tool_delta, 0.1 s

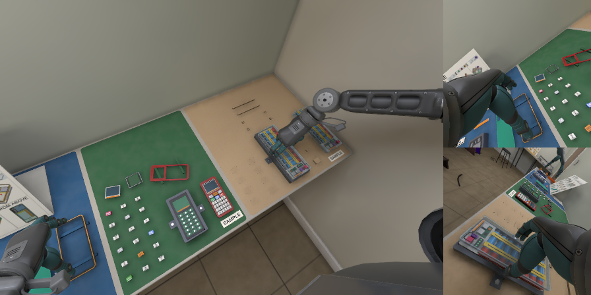R 278 629 359, 4 100 5, -86 6 -51, 72, tips 15 4 124, 23 91 125, 7 91 125, -10 43 56. L -319 518 24, -1 100 0, 51 0 -86, 96, tips 15 12 123, 21 -106 124, 4 -106 125, -13 -107 122. Base. Camera 1499, 6 87 49, 100 -7 0

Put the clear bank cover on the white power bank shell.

R500499502500500500485t500515500i499493500m500492500r500500500 B500500500
